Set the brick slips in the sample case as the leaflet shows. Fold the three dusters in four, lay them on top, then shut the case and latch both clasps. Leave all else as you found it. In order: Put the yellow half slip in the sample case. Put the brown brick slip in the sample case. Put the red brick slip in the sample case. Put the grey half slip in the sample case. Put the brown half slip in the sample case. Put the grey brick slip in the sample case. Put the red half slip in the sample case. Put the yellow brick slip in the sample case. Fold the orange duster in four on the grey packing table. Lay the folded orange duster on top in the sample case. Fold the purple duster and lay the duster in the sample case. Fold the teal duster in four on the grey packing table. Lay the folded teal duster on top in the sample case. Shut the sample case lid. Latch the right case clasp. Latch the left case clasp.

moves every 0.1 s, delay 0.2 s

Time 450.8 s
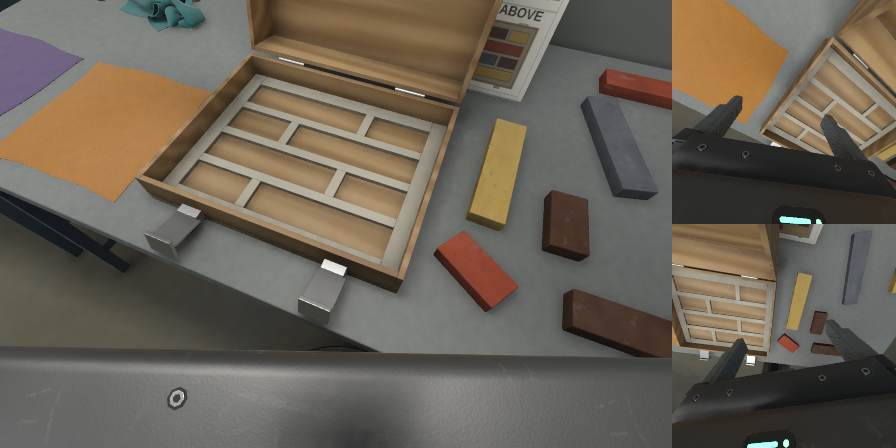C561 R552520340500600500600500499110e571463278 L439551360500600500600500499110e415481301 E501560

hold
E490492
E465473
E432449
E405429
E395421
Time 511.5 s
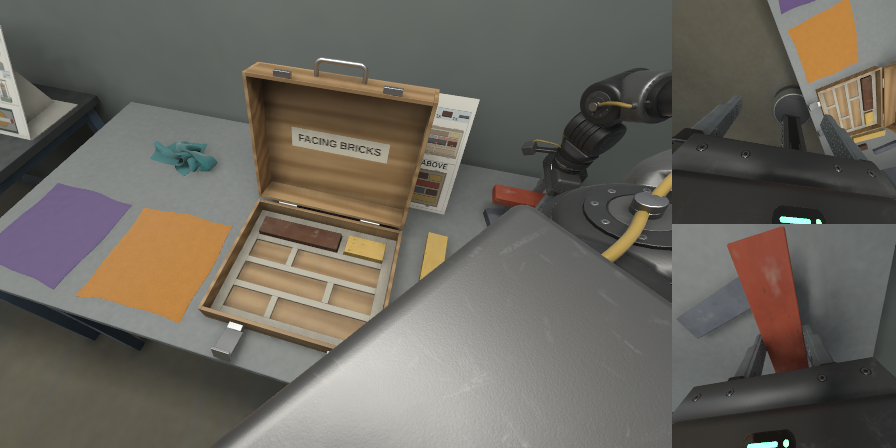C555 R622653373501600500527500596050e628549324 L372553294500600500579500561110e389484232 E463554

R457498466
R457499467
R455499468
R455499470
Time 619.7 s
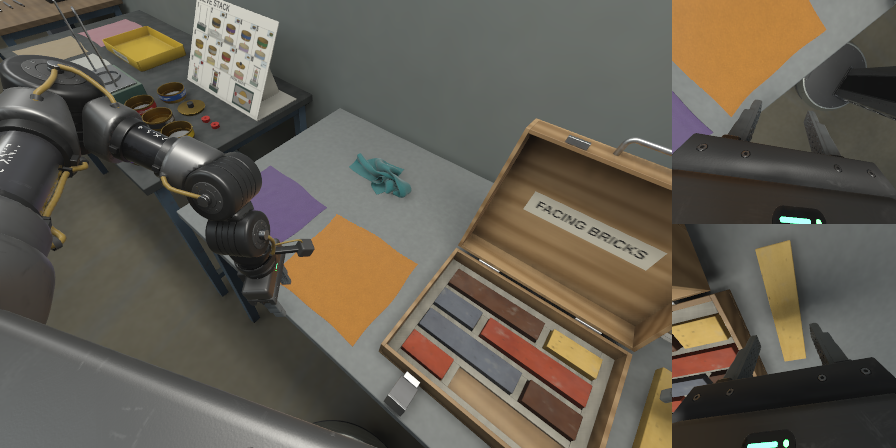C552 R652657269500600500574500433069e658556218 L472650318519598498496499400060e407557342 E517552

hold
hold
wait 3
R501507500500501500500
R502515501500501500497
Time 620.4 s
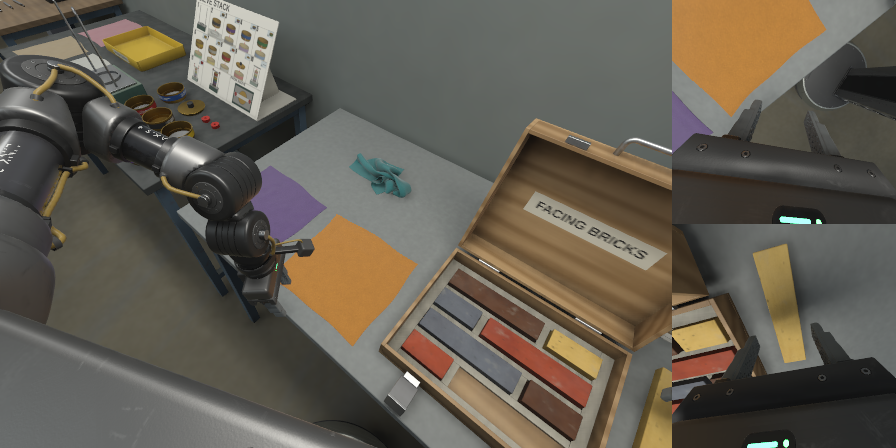C552 R652657269500600500574500432072e658556218 L472650318519598498496499400060e407557342 E517552

R503526500500501500500
R503531500e499508513
R502531500500501499496e498511515
R501525501500500499493e498510511
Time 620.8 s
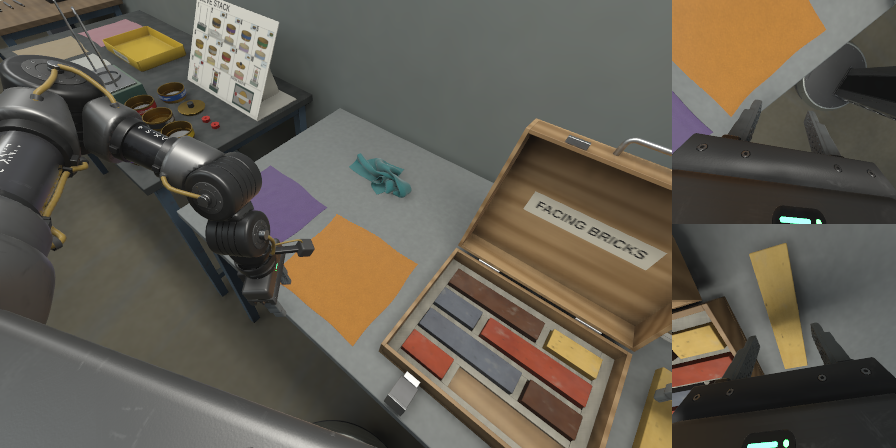C552 R653661270500600500573500432072e658558220 L472650318519598498496499400060e408557342 E517552

R499519499
R499514499501500500500
R500507500
hold
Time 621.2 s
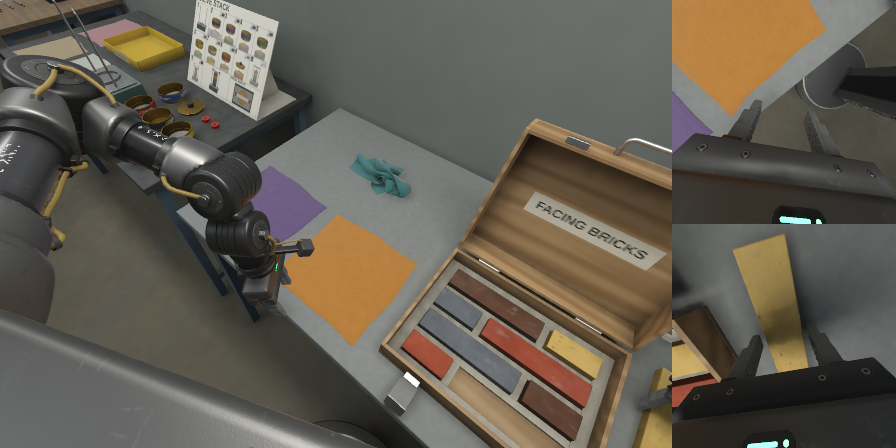C552 R653674269500600499573499431062e657562225 L472650318519598498496498400060e407557341 E517552

hold
hold
hold
hold
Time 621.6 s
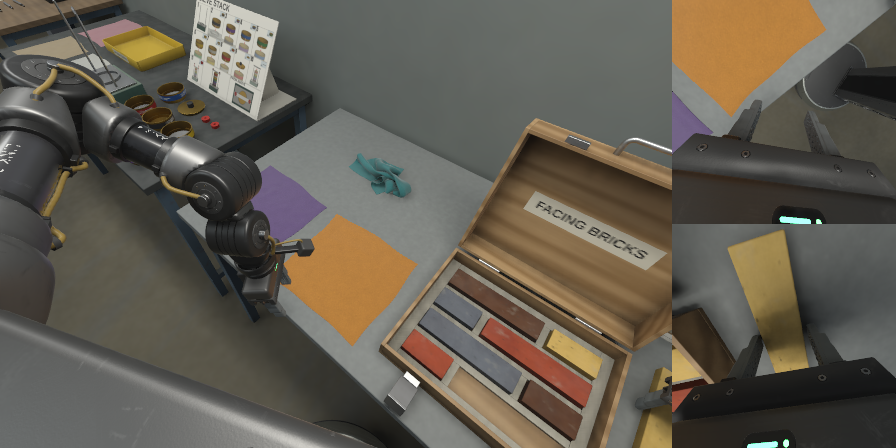C552 R654675270500600500572500431062e657563226 L472650318519598498496499400060e407557342 E517552

R500500500500500500460
R500500500500500500460
R500500500500500500460
R499500500500500500460
R499500500500500500490
R499500500500500500490
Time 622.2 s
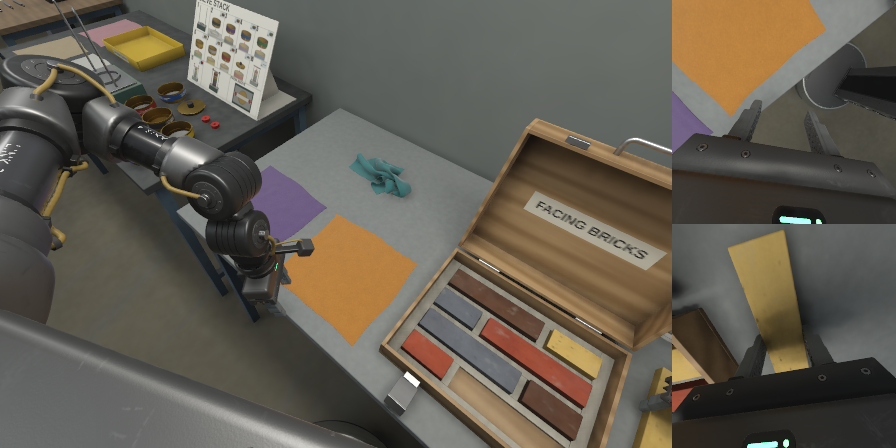C552 R654675270500600500572500431050e657563226 L472650318519598498496499400060e407557342 E517552

R500500500500500500490
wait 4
R499493500
R499484500
R499473499
R496466497500499500500
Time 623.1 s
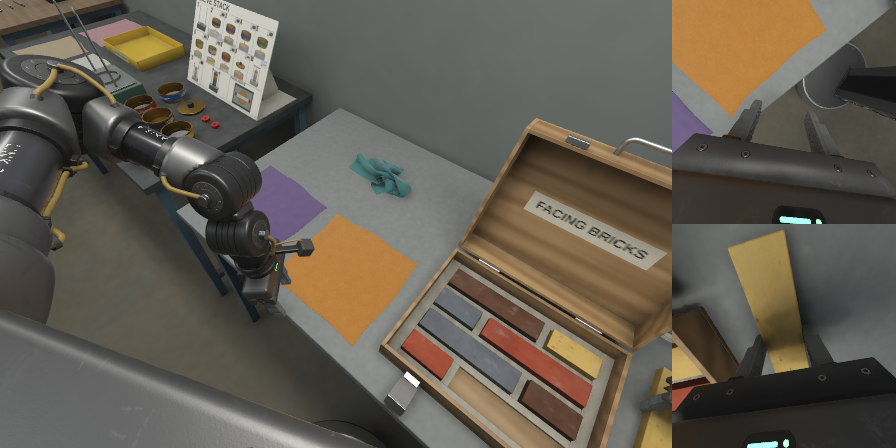C552 R653674269500600500573500431050e657562225 L472650318519598498496498400060e407557341 E517552

R487464491500495500500
R478468486499490500500
R471477483499486500500
R468486485500483500500
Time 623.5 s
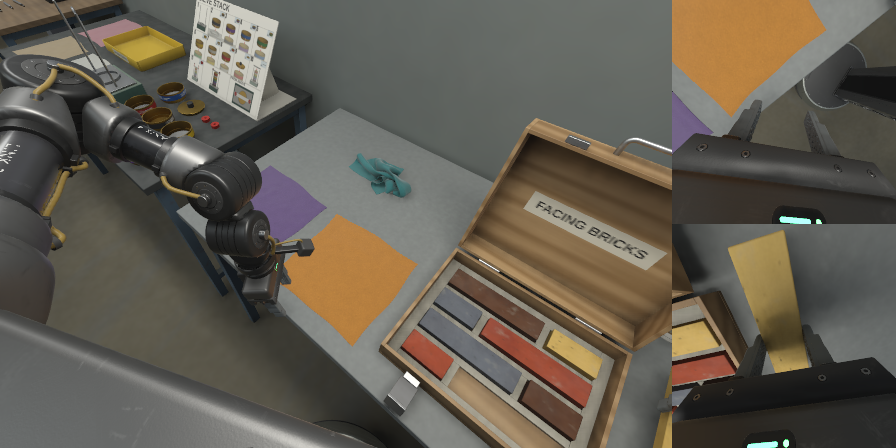C552 R650661267500600500576500435050e658558219 L472650318519598498496498400060e407557341 E517552

R467492486500482501500
R469494488500482501500
R472496491499482500500e500499506
R473498495499482500500e501498511
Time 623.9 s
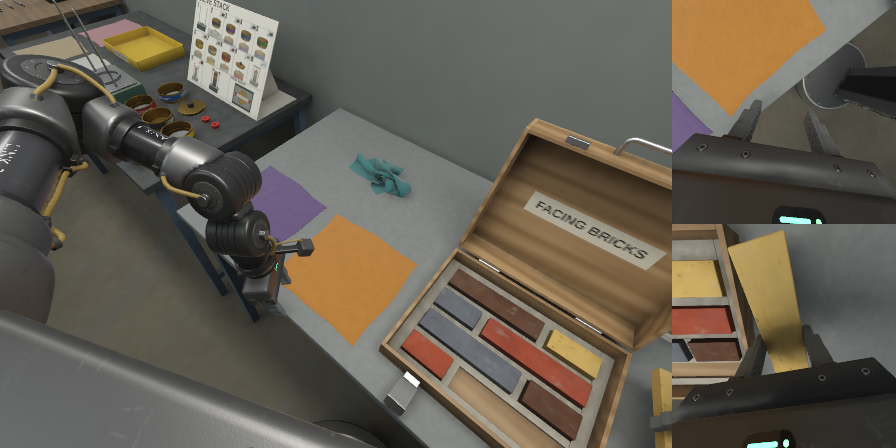C552 R637656261500600500589500454050e658556213 L472650318519598498496498400060e407557342 E517552

R474499499500482500500e500500514
R476499501500482501500e499501515
R477499502500482501500
R477498503500482500500
